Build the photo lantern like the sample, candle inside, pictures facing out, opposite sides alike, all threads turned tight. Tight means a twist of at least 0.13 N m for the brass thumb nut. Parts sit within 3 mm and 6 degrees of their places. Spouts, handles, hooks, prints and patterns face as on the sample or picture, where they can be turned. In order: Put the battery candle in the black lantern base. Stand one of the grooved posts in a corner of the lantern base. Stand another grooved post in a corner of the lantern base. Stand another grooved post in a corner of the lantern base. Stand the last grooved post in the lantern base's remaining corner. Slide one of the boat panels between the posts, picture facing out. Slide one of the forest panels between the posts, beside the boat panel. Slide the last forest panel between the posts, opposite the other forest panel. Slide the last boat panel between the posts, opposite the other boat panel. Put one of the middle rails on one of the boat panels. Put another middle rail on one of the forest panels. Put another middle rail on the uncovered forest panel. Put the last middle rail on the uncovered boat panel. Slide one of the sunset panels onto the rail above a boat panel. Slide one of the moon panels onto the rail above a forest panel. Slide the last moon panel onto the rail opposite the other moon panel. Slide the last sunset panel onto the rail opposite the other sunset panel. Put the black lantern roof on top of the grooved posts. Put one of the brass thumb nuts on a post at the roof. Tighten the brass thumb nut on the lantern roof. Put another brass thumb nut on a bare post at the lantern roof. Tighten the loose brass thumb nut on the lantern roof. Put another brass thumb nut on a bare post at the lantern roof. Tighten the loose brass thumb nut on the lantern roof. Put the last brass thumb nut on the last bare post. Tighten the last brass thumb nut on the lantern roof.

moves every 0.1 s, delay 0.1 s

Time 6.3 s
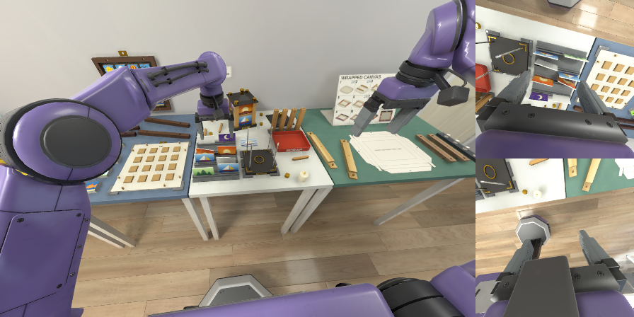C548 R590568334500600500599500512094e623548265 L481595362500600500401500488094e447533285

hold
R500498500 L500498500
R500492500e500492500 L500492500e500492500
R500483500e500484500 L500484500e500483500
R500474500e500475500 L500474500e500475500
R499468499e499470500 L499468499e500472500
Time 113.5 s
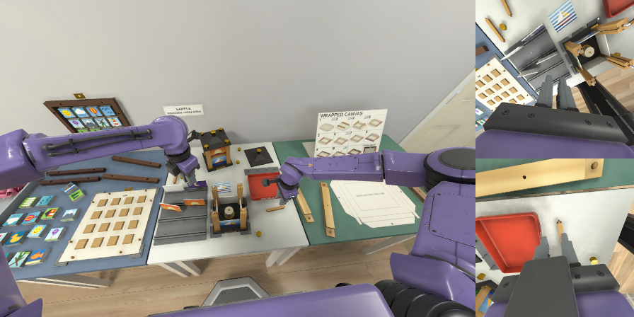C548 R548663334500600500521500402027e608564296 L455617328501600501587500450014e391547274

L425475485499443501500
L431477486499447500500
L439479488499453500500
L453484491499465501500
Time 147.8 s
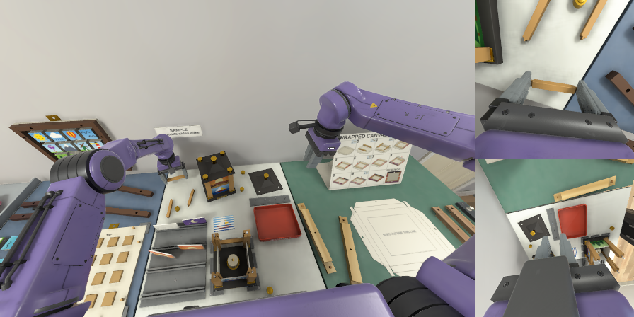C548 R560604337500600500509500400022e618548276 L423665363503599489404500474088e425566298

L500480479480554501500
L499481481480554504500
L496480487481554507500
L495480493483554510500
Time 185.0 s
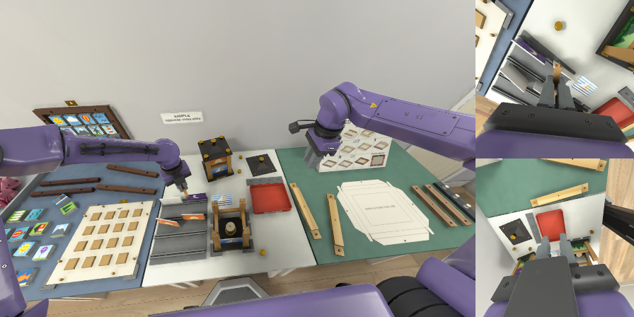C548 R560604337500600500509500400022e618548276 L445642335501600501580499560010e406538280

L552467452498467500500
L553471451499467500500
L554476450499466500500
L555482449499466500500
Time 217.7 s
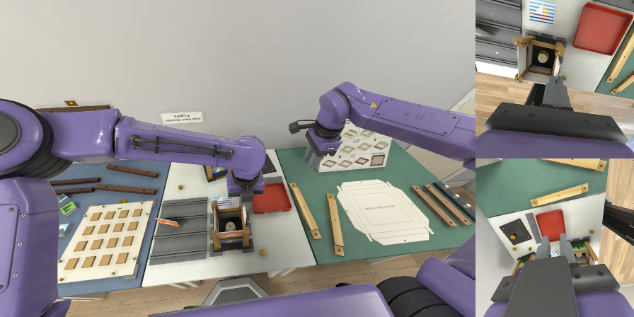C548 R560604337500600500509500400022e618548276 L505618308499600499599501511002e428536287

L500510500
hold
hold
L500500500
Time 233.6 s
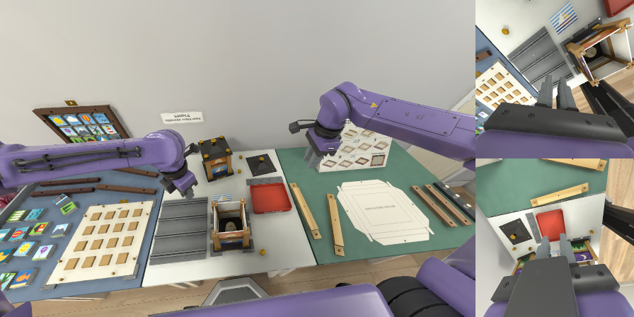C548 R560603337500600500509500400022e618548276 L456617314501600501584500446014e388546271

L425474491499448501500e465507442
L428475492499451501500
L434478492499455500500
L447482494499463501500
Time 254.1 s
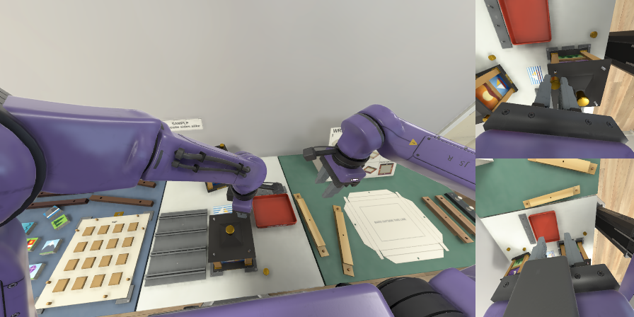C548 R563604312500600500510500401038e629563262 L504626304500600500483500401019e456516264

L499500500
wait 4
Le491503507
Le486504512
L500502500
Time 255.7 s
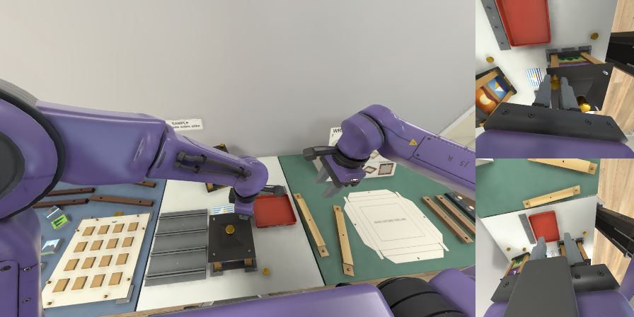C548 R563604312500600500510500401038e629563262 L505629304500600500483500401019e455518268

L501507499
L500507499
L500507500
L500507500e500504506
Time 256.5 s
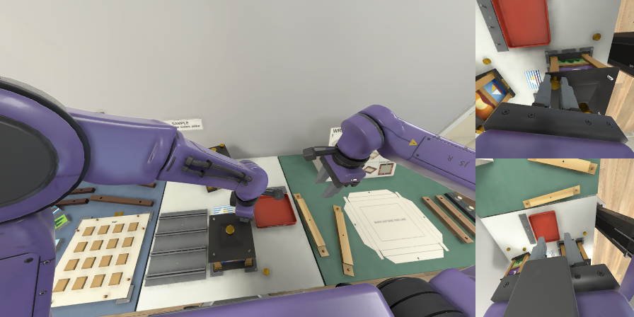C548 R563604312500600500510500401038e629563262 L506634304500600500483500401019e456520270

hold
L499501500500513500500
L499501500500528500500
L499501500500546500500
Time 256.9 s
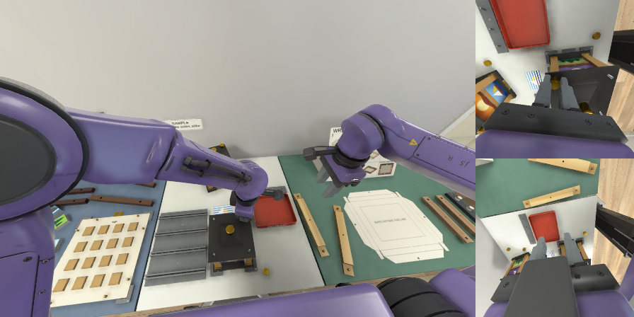C548 R563604312499600500510500401038e629563262 L506634304500600500476500403019e456520271

L499501500499557500500e475513522
L499501500499565500500
L499501500499567500500
L499501500500568500500e472522525
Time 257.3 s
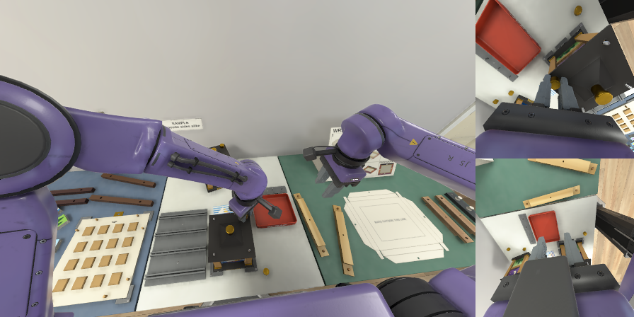C548 R563604312499600500510500401038e629563262 L506634304500600500422500438019e449523276

L499501500500568500500
L499501499499568500500
L500501499499568500500e476527521
L500501499499568500500
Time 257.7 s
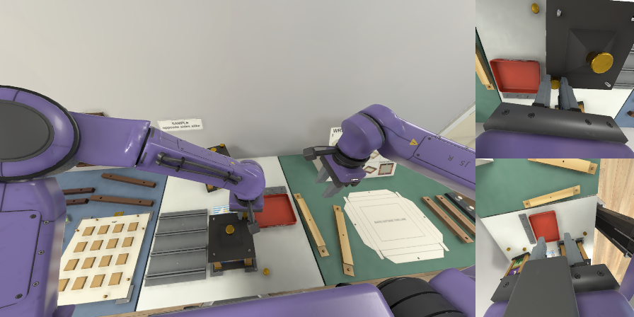C548 R563604312499600500510500401038e629563262 L506634304500600500401500513019e440530284

L500501499499568500500e478531519
L500501499500568500500
L499501499500567500500e482530515
L500501499500567500500
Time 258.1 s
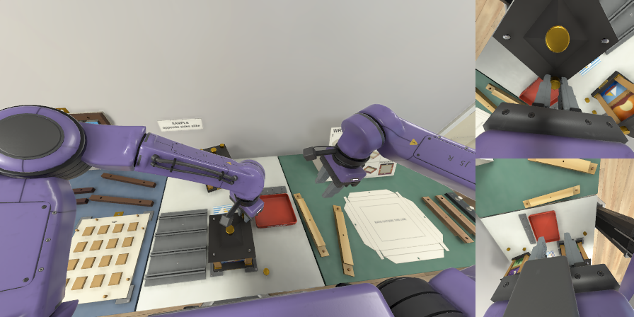C548 R563604312499600500510500401038e629563262 L506634304500600500440500580019e433540290

L499501500500567500500e485533513
L500501500500568500500
L500501500500568500500e488532510
L500501500500568500500
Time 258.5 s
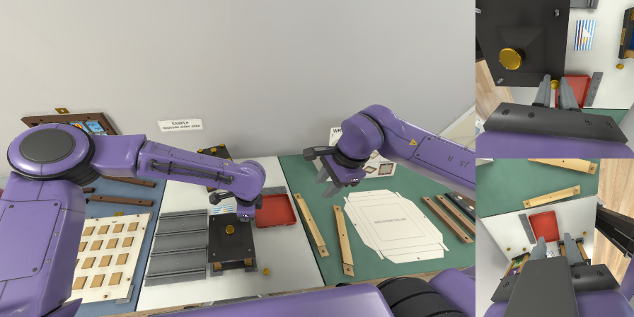C548 R563604312499600500510500401038e629563262 L506634304500600500515500599019e427550294

L500501500500568500500e491530507
L500501500500568500500
L500501500500567500500e493531505
L500501500500567500500
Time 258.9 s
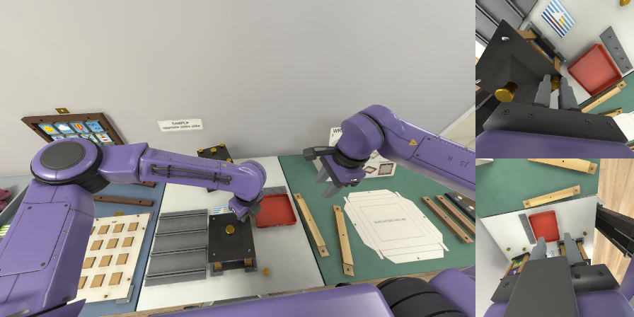C548 R563604312500600500510500401038e629563262 L506634304500600500582500558019e424559297

L500501500500567500500e494530503
L500501500500568500500
L500501500500568500500e497529502
L500501500500568500500
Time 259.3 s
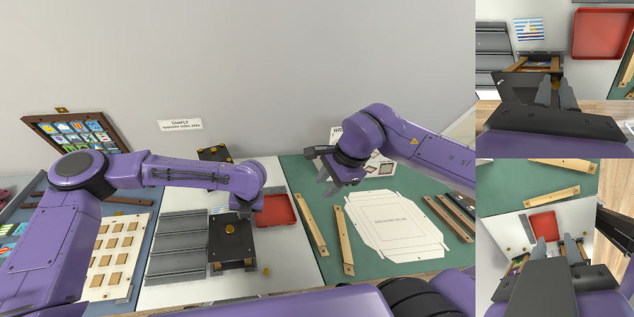C548 R563603312500600500510500401038e629563262 L506633304500600500598500483019e423568298

L500501500500567500500e500528501
L500501500500567500500
L500501500500567500500e501529499
L500501500500568500500
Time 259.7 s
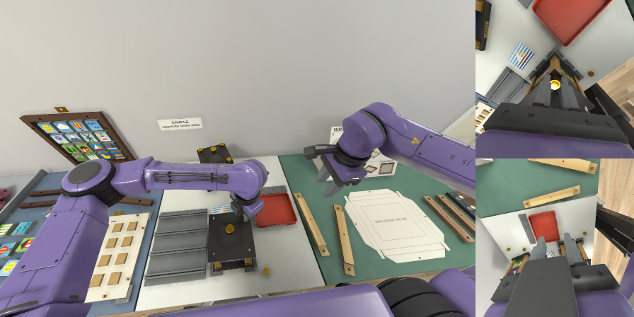C548 R563602312500600500510500401038e629563262 L506632304500600500556500417019e422576298

L500501500500566500500e502529497
L500501500500559500500
L500501500500548500510
L500501500500530500506
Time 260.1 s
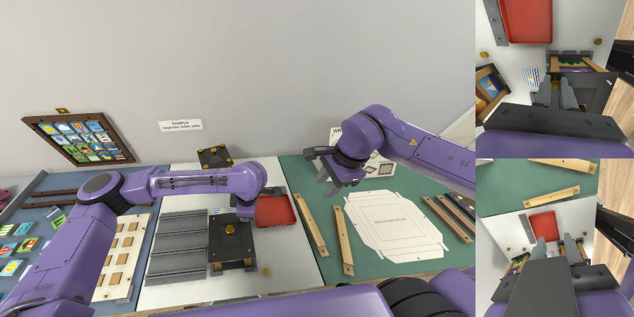C548 R563604312500600500510500401038e629563262 L506634304500600500485500401020e422586297

L500501499500515500500
hold
L500500499500499500500
L500500500500487500500e499499500
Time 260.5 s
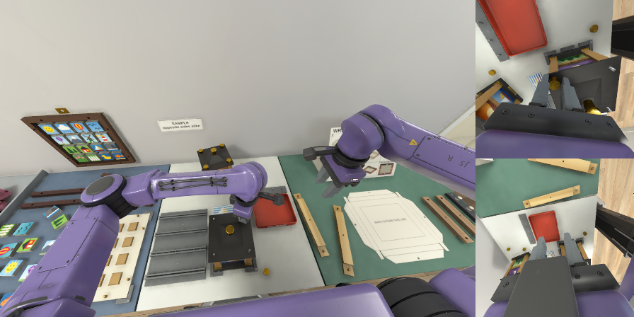C548 R563604312500600500510500401038e629563262 L506634304500600500466500406025e423589297

L500499500500472500500
L500499500500455500500
L500499500500443500500e499477503
L499500500500436500500
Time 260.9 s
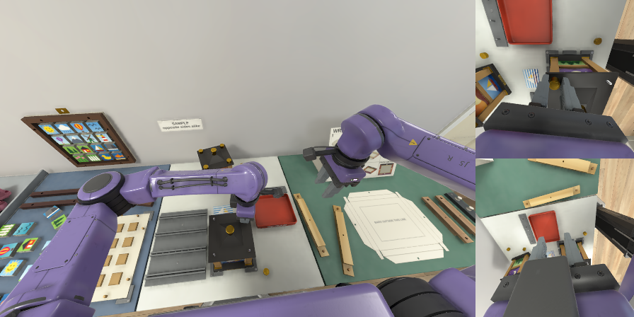C548 R563604312500600500510500401038e629563262 L506634304500600500500500400025e423587297

L499499500500433500500e497477501
Re500500500 L500499500500432500500
L500499500500432500500
L500501500500432500500
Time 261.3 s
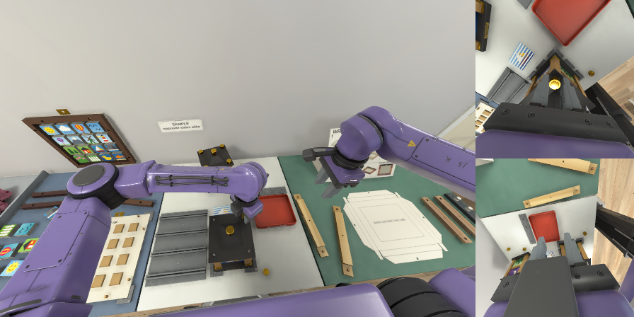C548 R563605312500600500510500401038e629563262 L506635304500600500571500429025e422579298

L500498500500433500500e501471499
L500499500500433500500
L500499499500433500500e504475498
L500499500500432500500
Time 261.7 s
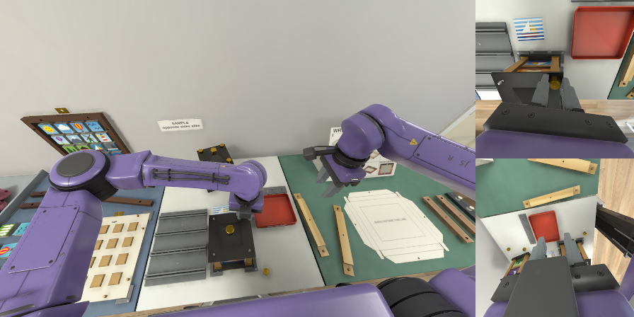C548 R563603312500600500510500401038e629563262 L506634304500600500600500501025e423569298

L500499500500432500500e504473496
L500499500500433500500
L500499500500433500500e507472494
L500499500500433500500e508474494
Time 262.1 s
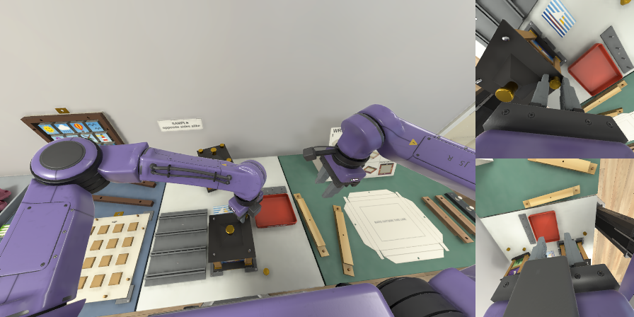C548 R563604312500600500510500401038e629563262 L506634304500600500569500573025e424559297

L500500500500432500500
L499500500500433500500e511473492
L499499500500433500500
L500499500500433500500e513473489
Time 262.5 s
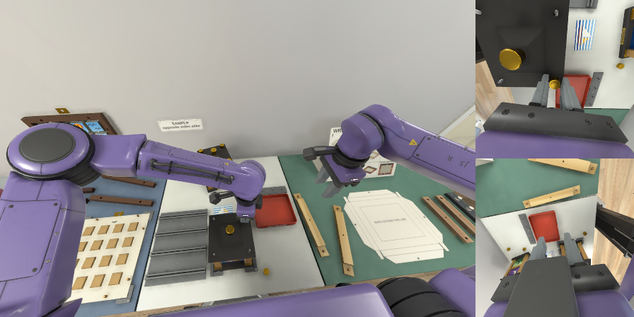C548 R563604312500600500510500401038e629563262 L506634304500600500496500600025e428550294

L500499500500433500500
L500500500500432500500e516474487
L500500500500432500500
L500500500500433500500e519474484
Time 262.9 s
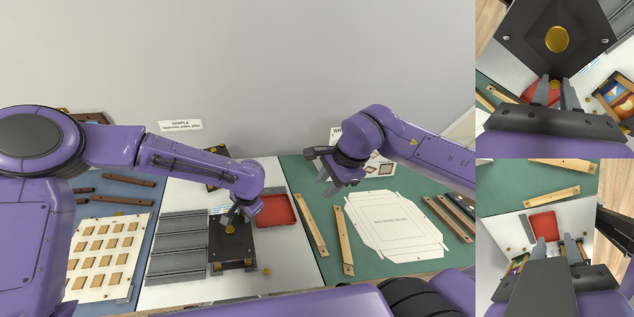C548 R563604312500600500510500401038e629563262 L506633304500600500426500567025e433540290

L500500500500433500500
L500500500500433500500e521476482
L499499500500433500500
L500499500500433500500
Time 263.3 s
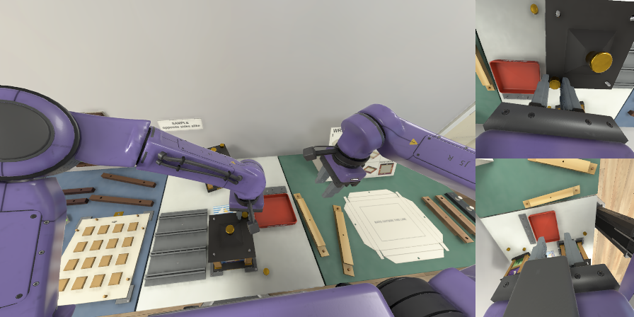C548 R563604312500600500510500401038e629563262 L506634304500600500400500494025e440531284

L500499500500433500500e526480477
L500500500500433500500
L500500500500434500500e525485478
L499500500500441500500
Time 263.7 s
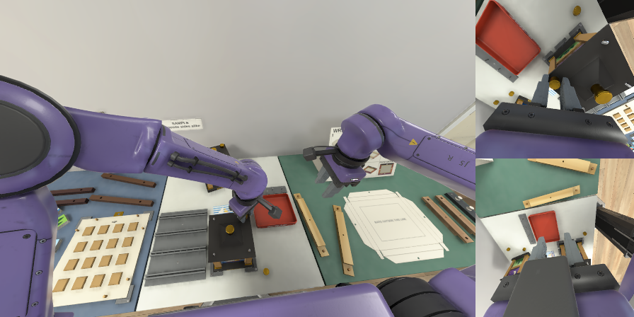C548 R563604312500600500510500401038e629563262 L506633304500600500435500424025e449523277

L499500500500452500500
L500500500500470500500
L500500500
hold
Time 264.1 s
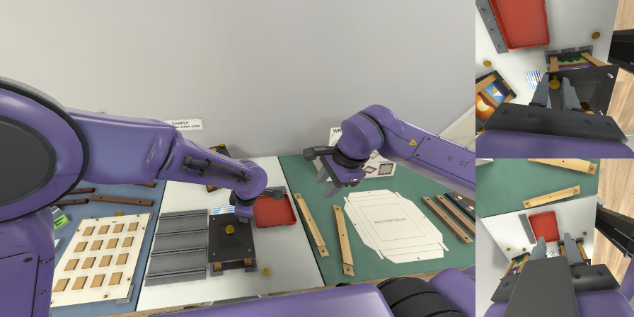C548 R563604312500600500510500401038e629563262 L506634304500600500482500402025e456520270

L500500500500500500490
hold
hold
hold
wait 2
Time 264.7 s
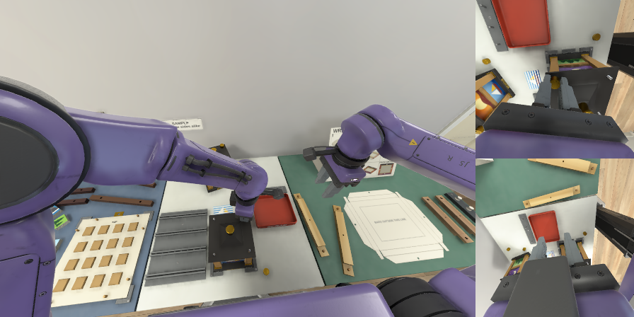C548 R563604312500600500510500401038e629564262 L506634304500600500483500401019e457520270

L500500500500513500500e492502506
L500500499500528500500
L500500499500546500500
L500500499500557500500e475512521
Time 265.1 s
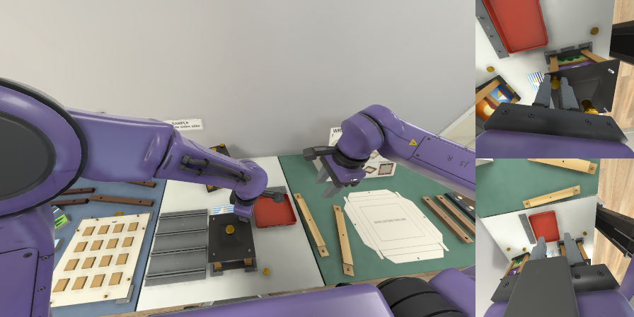C548 R563604312500600500510500401038e629564262 L506634304500600500465500406019e455520271

L500500499500564499500
L500500500499567499500
L499500500499568500500e471522525
L499500500499567500500
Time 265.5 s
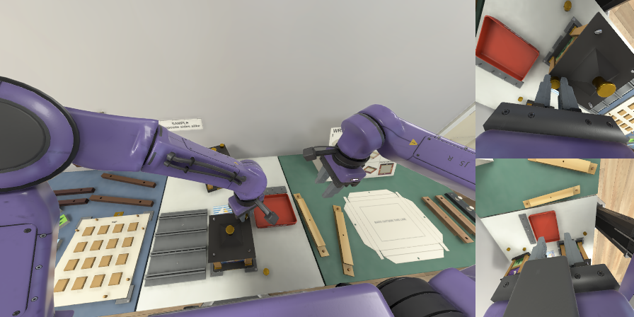C548 R563604312499600500510500401038e629564262 L506634304500600500411500455019e447525278

L500500500500567500500e473526523
L500500500500567500500
L500500499500567500500
L500500499499567500500e479529517
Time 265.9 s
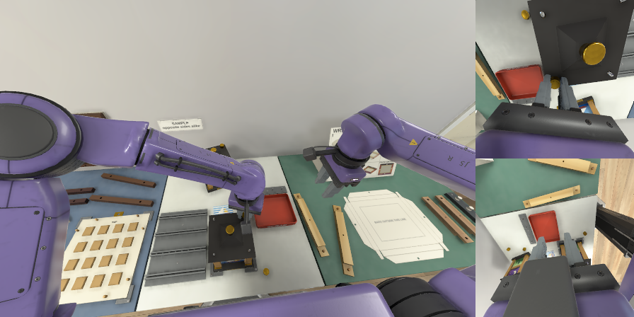C548 R563604312499600500510500401038e629564262 L506634304500600500405499533019e438533286

L500500499499567500500
L500500499499568500500e481533516
L500500500499567500500
L500500500499567499500e484531512
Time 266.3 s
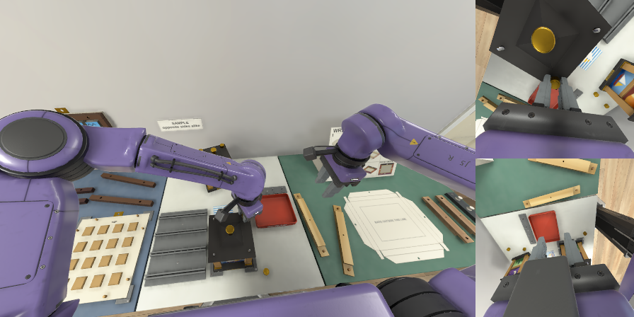C548 R563603312499600500510500401038e629563262 L506633304499600500457499590019e431542291

L500500500499567499500
L500500500499568500500e487530509
L500500500500568500500
L500500499500567500500e491529507
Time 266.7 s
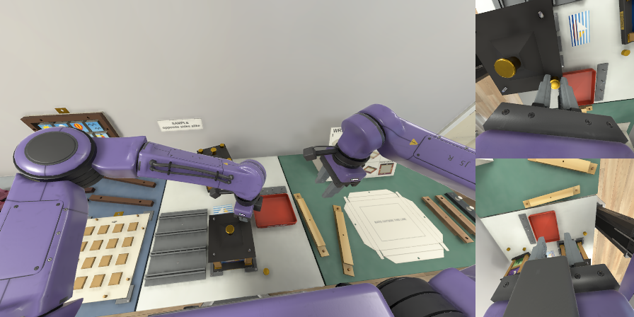C548 R563604312499600500510500401038e629563262 L506633304500600500535500594019e427552295

L500500499500567500500
L500500499500567500500e492530505
L500500499499568500500
L500500499499568500500e493529503
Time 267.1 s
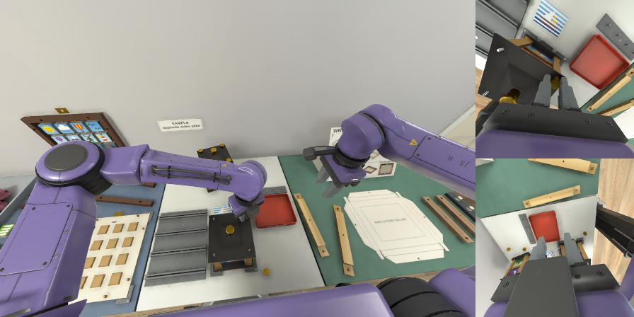C548 R563604312500600500510500401038e629563262 L506633304500600500591500541019e424561297

L500500499499567500500
L500500499500567500500e497530502
L500500499500567500500
L500500499500568500500e497530500
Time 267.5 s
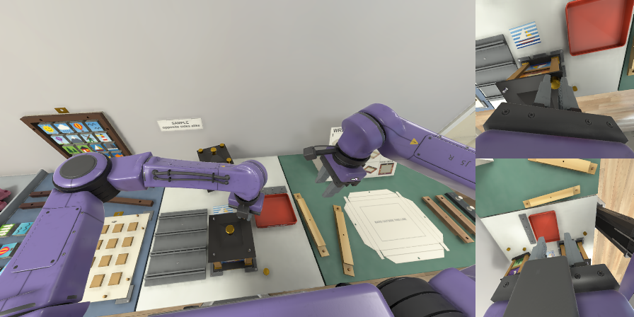C548 R563604312500600500510500401038e629564262 L506634304500600500593501463019e423571298

L500500500499568500500
L500500500499567500500e500526499
L500500499499567500500
L500500499499566500500e500528497
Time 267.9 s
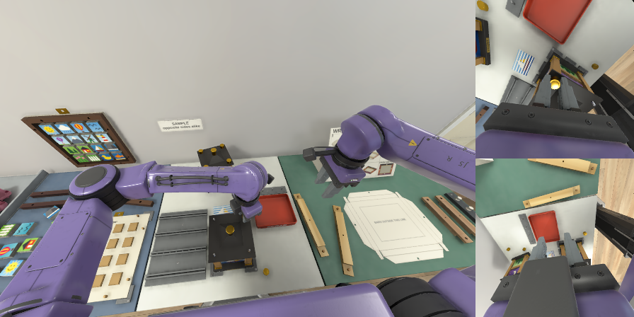C548 R563604312500600500510500401038e629563262 L506634304499600500539500408019e422580298

L500500499499559499500
L500500499499548499510
L500500499499530500506
L500500499500515500500
